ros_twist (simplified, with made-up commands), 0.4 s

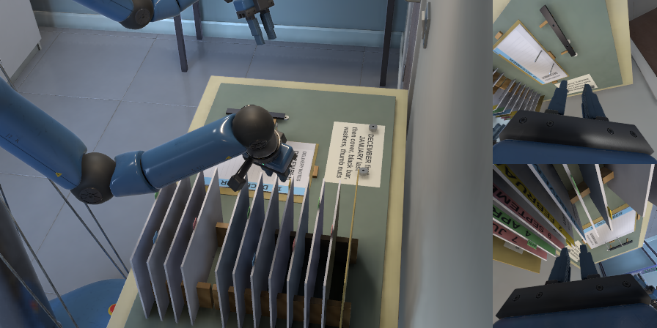R 629 -87 277, 17 42 -89, -87 49 6, 22. L 596 482 244, 30 -36 -88, 76 65 0, 30. Base. Camera 651 -1073 1214, -6 73 -68, 100 3 -6

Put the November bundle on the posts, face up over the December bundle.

right_twist: {linear: {x: -0.052, y: -0.123, z: -0.029}, angular: {x: -0.08, y: -0.11, z: 0.67}}
right_gripper: {position: 0.022}
left_twist: {linear: {x: 0.000, y: 0.000, z: 0.000}, angular: {x: 0.00, y: 0.00, z: 0.00}}
left_gripper: {position: 0.030}
cmd_vel: {linear: {x: 0.000, y: 0.000}, angular: {z: 0.000}}
